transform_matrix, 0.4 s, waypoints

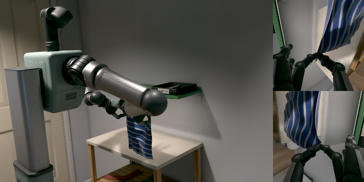R 480 -188 257, 80 18 -57, 56 14 82, 0, tips 0 -6 145, 23 84 143, 0 5 148, -23 77 145. L 482 25 261, 82 1 -57, -57 0 -82, 0, tips 0 5 145, 23 -77 145, 0 -6 148, -23 -77 145. Base. Camera -576 -1282 701, 66 73 -18, 74 -67 -6
right matrix: -0.227 0.556 0.799 0.480 0.974 0.137 0.182 -0.188 -0.008 0.820 -0.573 0.257; gripper: 0.000; thumb: 0.000 -0.006 0.145; index: 0.023 0.084 0.143; middle: 0.000 0.005 0.148; ring: -0.023 0.077 0.145
left matrix: 0.010 -0.573 0.820 0.482 -1.000 -0.002 0.010 0.025 -0.004 -0.820 -0.573 0.261; gripper: 0.000; thumb: 0.000 0.005 0.145; index: 0.023 -0.077 0.145; middle: 0.000 -0.006 0.148; ring: -0.023 -0.077 0.145
base: 0.000 0.000 0.000

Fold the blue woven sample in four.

right matrix: -0.228 0.556 0.799 0.488 0.974 0.138 0.182 -0.191 -0.009 0.820 -0.573 0.250; thumb: 0.000 0.014 0.133; index: 0.023 0.089 0.140; middle: 0.000 -0.029 0.125; ring: -0.023 0.078 0.145
left matrix: 0.010 -0.572 0.820 0.491 -1.000 -0.003 0.010 0.029 -0.003 -0.820 -0.572 0.254; thumb: 0.000 -0.016 0.132; index: 0.023 -0.078 0.145; middle: 0.000 0.029 0.125
